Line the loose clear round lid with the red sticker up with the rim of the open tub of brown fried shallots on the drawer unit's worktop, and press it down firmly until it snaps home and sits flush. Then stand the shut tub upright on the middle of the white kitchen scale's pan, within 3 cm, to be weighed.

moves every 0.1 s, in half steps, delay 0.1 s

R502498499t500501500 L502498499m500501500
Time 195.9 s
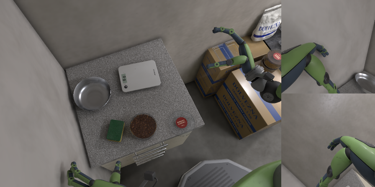C566 R557667369403500526525475593118t515472641i523610644m506610644e661606306 L459675270458570558589544512118t515527641i523390644m506390644e548605167

R502506496500498497500t500506502i500494500m500494500 L508502506500504500500t500495502i500506500m500506500
R501516492499496493500t500511502i500488500m500488500 L516508516499510498500t500489502i500512500m500512500
R500532487498494488500t500511504i500488500m500488500 L527518529495518497500t500489502i500512500m500512500
R499544483497492484500t500512501i500488500m500488500 L537524542493526495500t500492503i500512500m500512500
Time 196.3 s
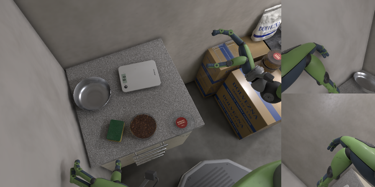C566 R557668368403502525524475594106t515481643i523601644m506602644e661606306 L461676272460570559590543509106t515519643i523399644m506399644e548605167

R498556478499492480500t500509499i500488500m500488500 L546532552491532495500t500490500i500512500m500512500
R498564476499490477500t500505498i500488500m500488500 L552536559492538494500t500492499i500512500m500512500
R495568473498488476500t500505500i500488500m500488500 L554540562492540494500i500512500m500512500
R495570473497488474500t500506501i500495500m500495500 L555544563492540494500t500495500i500505500m500505500
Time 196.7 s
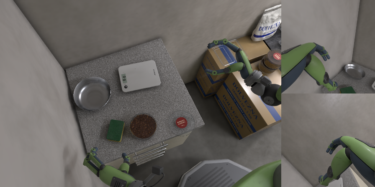C566 R557678365403513520516473595081t515491644i523586644m506586644e659606307 L469682281474574562591541490080t515508644i523414644m506414644e544605169

R496568470497488474500t500508499i500495500m500495500 L557546562489540493500t500492499i500505500m500505500
R497570471497488474500t500508499i500497500m500496500 L557546562489540493500t500491500i500503500m500503500
R496570470498488473500t500506501i500497500 L558548561491542492500t500493501i500503500m500503500
R496570470497488474500 L557550559492542494500t500497500
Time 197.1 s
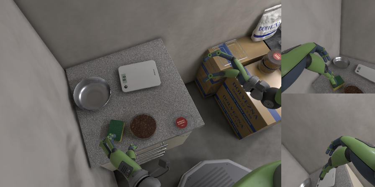C566 R556691360405528513506474596067t515498645i523579644m506579644e657607309 L478690291490578561587536468067t515502645i523421644m506420644e538605174

R494568468497488474500t500501500i500499500 L557554556491542492500t500497500
R496568467497488474500t500506501i500495499m500497499 L557556556489540493500t500501500i500501500
R496568467498488473500t500501500i500499500m500500499 L557556556489540493500t500495501i500505499m500503499
R496566467498488473500t500503501i500498500m500499500 L556558555491540495500t500497500i500501500m500501500
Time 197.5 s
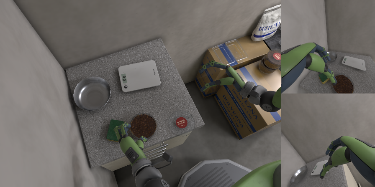C566 R555703355409542507496475597059t515503646i523576643m506577643e653608311 L488699301508582557579530446064t515500645i523422644m506421644e530605182

R495566465497488474500t499500500i500503501m500502501 L556562552492542494500t500495501i500502500m500501500
R496566464497488474500i500502500 L557564549492542494500t499500500i500497501m500499501
R496568461497488474500t500500499m500501500 L558568545491542492500t500501500i500498500m500499500
R496566461497488474500 L559570542491542492500
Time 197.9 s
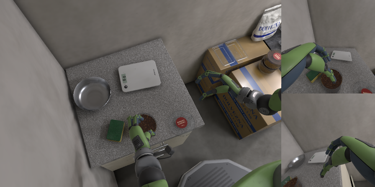C566 R554715349416555500486478596060t515503646i523578644m506579644e649609313 L498709309523584549565525428059t515496646i523423644m506422644e523605195

R495566460497488474500e456508503 L557572541491542492500
R494564458498488473500t500499500 L555574538489542493500
R495564457498488473500 L555578535489540493500
R496562454498488473500 L553580532489540493500
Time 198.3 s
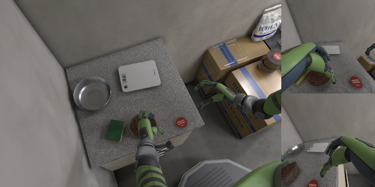C566 R554727342425566494476482595060t515504645i523578644m506579644e642611314 L508722315536585537547518414060t515497646i523422644m506422644e516608210

R497558453498488476500 L552578527491540492500
R497554453496488477500 L546574524492538494500
R499544459497490481500 L541566518493532495500e469542575
R499534464499492483500 L533554511495526497500e479534562
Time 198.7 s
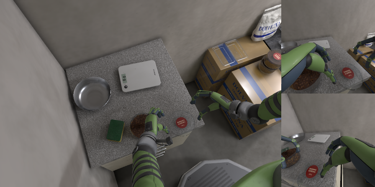C566 R553737334436576488468488594061t515503645i523578644m506579644e635612314 L516735319546586523527511404060t515497646i523422644m506422644e508615224

R499522474498494488500 L524536506497518497500
R502514483499496493500 L514522504499512498500
R501506492499498496500 L507512502499506498500
R502502496
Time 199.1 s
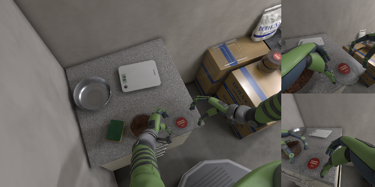C566 R554741330441580485464491593061t515503645i523578644m506579644e631613313 L520741320550585517518509402060t515497646i523422644m506422644e506620233

hold
L502498499
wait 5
R503496497 L503496497
hold
hold
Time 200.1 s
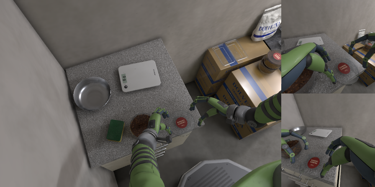C566 R554741330442580485464491593061t515503645i523578644m506579644e631613313 L520741321550585516517508402060t515497646i523422644m506422644e505620233

hold
R502502499 L502502499
R503516497 L503516497
R505532496 L507532496
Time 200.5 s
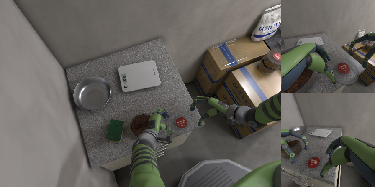C566 R554741330442580485464491593061t515503645i523578644m506579644e631613312 L520741320550585516517509402060t515497646i523422644m506422644e505620233

R501538494 L510538497
R495534494 L513532500
R491522495 L514522501
R488512495 L515512503
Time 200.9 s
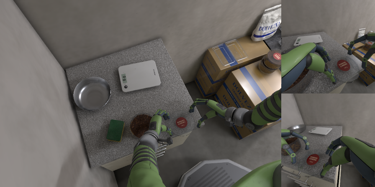C566 R553747329442580485464491593061t515503645i523578644m506579644e626616315 L522747320550585516517508402060t515497646i523422644m506422644e503623237

R486506493 L518506503
R485502494 L518504503
R489500496
L510500502t500499500
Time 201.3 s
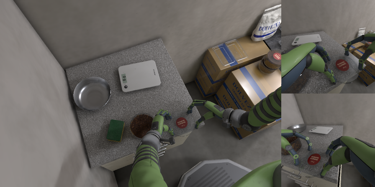C566 R551748329442580485464491593061t515503645i523578644m505579643e622618316 L524748321550585516517508402062t515498645i523422644m506422643e503624238

hold
Rm501500501 Lt500498500
Lm501499501
Rt501501500m502500501 Lt501497500
R495490497 L507490499m502499501
R493474495501496502500t501502500 L507474499500500500500
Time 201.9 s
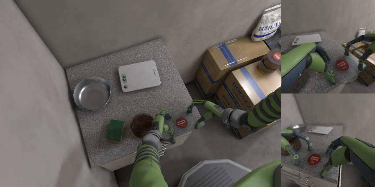C566 R551748329442580486464491593061t514502645i523578644m505578643e622618315 L524748321550585516518508402061t514498645i523422644m505422643e504623239

R486452496501492502500m502501501 L505450496503496500500t501498500
R477430498503486503500 L498428491503490500500m502500501
R466422500504478505500 L489420483504482502500
R455424499504472505500m502500502 L481424480504478502500t502499500
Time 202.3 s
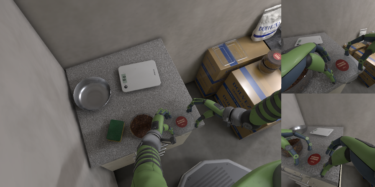C566 R550743329443580485462491592060t515504645i523578644m506579643e627614313 L523742320549586518520509403061t514497645i523422644m506421644e506620233

R457440499504474505500t501500500 L482442481506480501500
R469462497 L491464486
Lm502500501
Rt501500500
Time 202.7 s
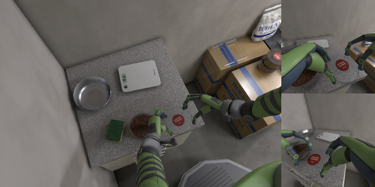C566 R545733329443580480452488587060t515503645i523578644m506579644e635611311 L518733317545586525532511406061t515497645i523422644m506421644e510614223

Rm502500501
L510498502500502500500
hold
Rm502500500
hold
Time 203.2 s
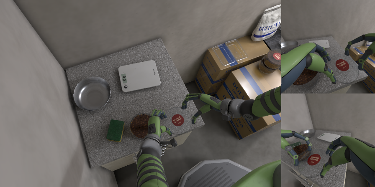C566 R544732329443580479451488586061t515503645i523578644m506578644e636611311 L518732317545586526533511406061t515497645i523422644m506421644e511613222

R492496494500496500500 L507496502502502499500m502501500
R478488495501488502500 L496486495503494500500
R459478495503480503500 L484476487504486502500
R439472496504470505500m502501501 L469470479507476502500
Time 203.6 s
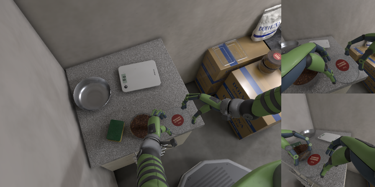C566 R543732329444580479450488586061t515503645i523578644m506578643e636611311 L517732317544586526534511407061t515497645i523422644m506422644e511613222

R425470498507464505500 L460470474508470504500
R412472498507460505500 L452472470508466504500
R405476496508458506500e477536550 L446476470507462505500
R396482494506456508500e468548561 L440484469507462505500m502500501
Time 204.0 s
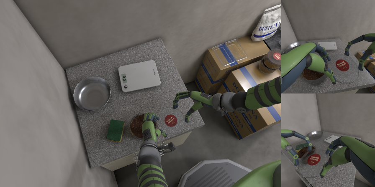C566 R533728330447580472437485576061t515503645i523578644m506578643e636613315 L510727313538586536548515414061t515497645i523422644m506422643e514610214

R390488493505458506500e462558570 L434490471507462505500
R386496491505462506500e457568573 L427498475507468505500
R390502490505468506500e454572570 L428502479507472505500
R409508488504476505500e454564554 L439510486505482503500m501499501
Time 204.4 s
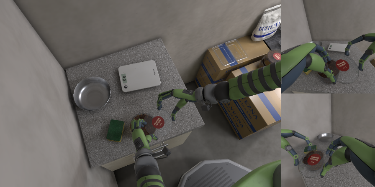C566 R517726330452580464422481560061t515503645i523578644m506578643e630621325 L498725308526585546566519427061t515497645i523422644m506422644e517608210

R432512487501484504500t501501500m502501502e458550537 L452514493504490502500
R456512488 L470514499
R473510486 L483508501
R484504487
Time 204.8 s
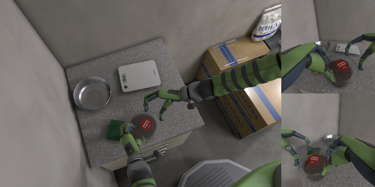C566 R505728329454580460417479552060t515503645i523578644m506579644e624629331 L488728306521584549572521433061t515497645i523422644m506422644e515609212

hold
hold
Lt501498501
Rm501500500
hold
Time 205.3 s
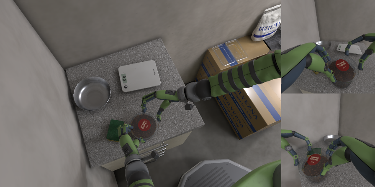C566 R503728329454579460417478552060t515503645i523578644m506579644e622630331 L486728306521584549572521434061t515498645i523422644m506422644e514610212

R499502490 L509500505t501497500m502499501
R499508490 L511506507500502500500
R501512492498496501500 L511510507
R498514491 L509512508
R495510494 L505508509
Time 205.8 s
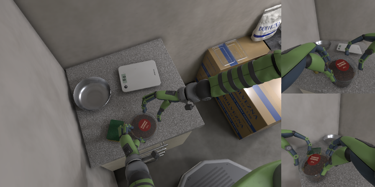C566 R504730329454579460417478552060t515503645i523578644m506579644e622630332 L486730306521585549572521434060t515496645i523422644m506421644e514610213

R491506495 L501504510m502500500
R487502497 L497500513500502500500
R486500499499498498500 L496500514m502501500
R487502497496498495500 L496500514499502496500t501499500
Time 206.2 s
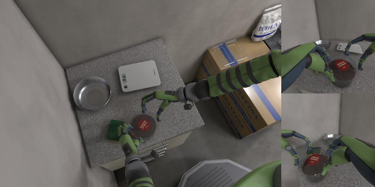C566 R503731330454579459417478551060t515503645i523578644m506578643e621632333 L486731306521585549572520434060t515496645i523422644m506421644e513611215

R489504496494498492500m502501501 L496502514496502493500
R489506496489498491500 L499504514494502490500
R491508495490498488500 L500506513493502488500
R492506494491498489500t500499500 L501506510493502488500t502499500m501501501
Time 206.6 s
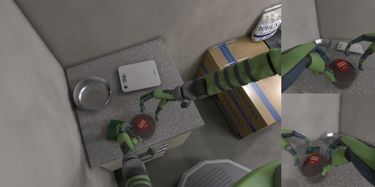C566 R501732331457580457416483552060t515503645i523578644m506579643e622635336 L484732307523585547573516434060t515497645i523422644m506421644e512611216

R494504492492498491500 L502504509494502490500
L504502507496502493500
R498502491495496497500t501501500
R499500490497496500500
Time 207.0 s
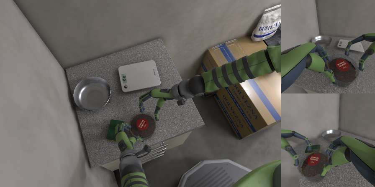C566 R501733331462580454416490553061t515502645i523578644m506578643e624639341 L484733308528586543574509433061t515497645i523422644m506422644e510612216

R498498488 Lm501500500
L507498505500502500500
Lt501498500
hold
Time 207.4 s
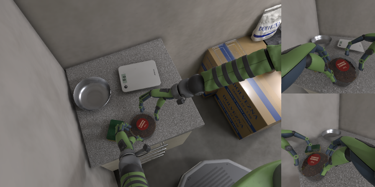C566 R501733331462580453416491553061t515503645i523578644m506579644e625641343 L484733308529586542574508433061t515497645i523422644m506422644e510612216

R499498490 L505496503
R506500501 L499496496
R512496508t501498500i500502500m501503501 L494494487502502499500t501501500i500497500m501497500
R513482510500498500500t500497500 L493480485t501502500
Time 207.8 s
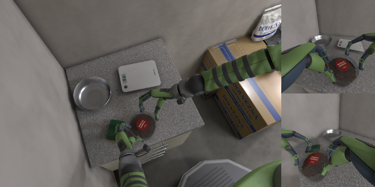C566 R501733331462580453415491552061t515503645i523578644m507579644e625641343 L483733307529586542573508433060t515497645i523422644m507421644e510612216

R508466504502500499500i500502500 L496466493502500499500i500498500
R489464481m499500499 L516464516t499502500m499499500
R473476458 L531476537m499500500
R470498458 L533498540
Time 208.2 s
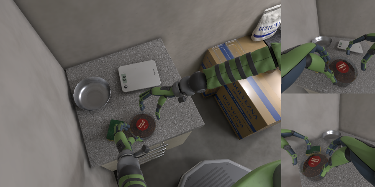C566 R501729331463580453415491552066t515500645i523581644m507581644e628641345 L484729308530585543573508433065t516499645i523419644m506419644e511611212

R480516473 L520516527
R493524488 L510526512
R499526496 L505526503
R502524496 L504526502
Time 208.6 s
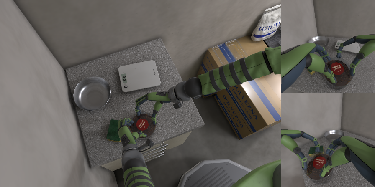C566 R497731326463580453415491552066t515500645i523581644m506581644e621638339 L487731312530585543573508433066t515500645i523419644m506419644e511612217

R503524497 L504524499
Rt499501500 Le496508524
Lt499499500
Rm499500501 Lm499499501
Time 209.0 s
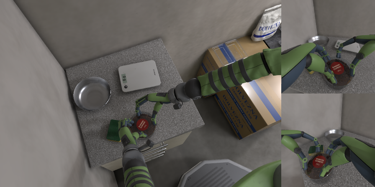C566 R497733326463580453415491552066t517500645i523581644m507581643e619639339 L487733312530585543573508433066t516501645i523419644m507420643e510612219

Rt497502500 Lt498498500
Lm499499502
Rt496502500m498500501
R502508496 L504508499t497498500
R502490496 L503490497m498499502
R507478505499502498500t498506501i500494500m500495501 L499478490500496497500t498494501i500506500m499505501
